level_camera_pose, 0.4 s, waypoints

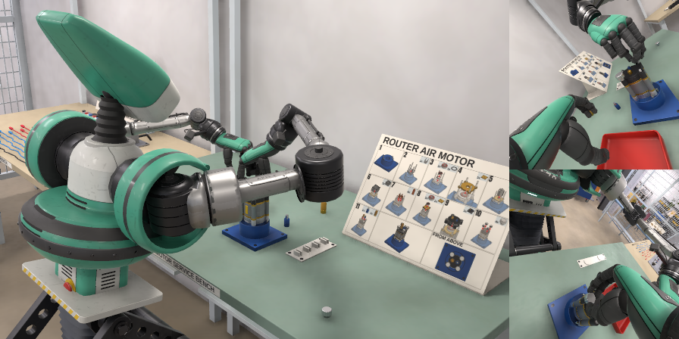R 2 569 1406, 2 100 -1, -97 2 26, 13, tips 13 33 124, 24 62 125, 6 60 123, -10 41 61, -21 40 55. L -22 601 1601, 32 94 -13, -86 34 38, 68, tips 15 -5 125, 24 -88 125, 6 -88 125, -10 -40 66, -22 -39 60. Base. Camera 722, 0 34 94, 100 -1 0
R501642601502600499403502526013t500500500i500500500m500500500r500500500l500500500 L495650650532594487414534538068t500500500i500500500m500500500r500500500l500500500 B500500500

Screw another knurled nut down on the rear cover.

R500642601500600499455501589000t505518494i498491497m500495498r500500497l500500498 L494650650532594487414534538068t500501500
